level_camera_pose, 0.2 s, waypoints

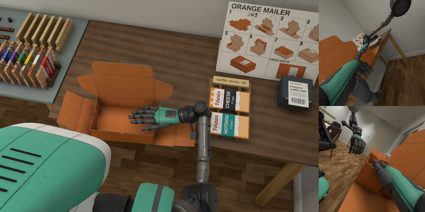R -33 1123 569, -47 88 -9, -88 -46 14, 29, tips 55 104 74, 27 144 97, 4 153 102, -18 145 97, -40 122 84. L -234 1106 434, 34 92 19, -81 39 -44, 61, tips 15 -9 125, 21 -86 125, 4 -84 125, -12 -87 121, -27 -85 110. Base. Camera 1890, 0 85 52, 100 1 0
R492781392453588491412454514029t500500500i500500500m500500500r500500500l500500500 L441777359534592519419539456061t500500500i500500500m500500500r500500500l500500500 B500500500

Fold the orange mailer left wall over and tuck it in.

R492782392453588491412454514030t501499501l500502498 L430777360541589520420546461057t500499500i500503500m499502500r500505500l500501500
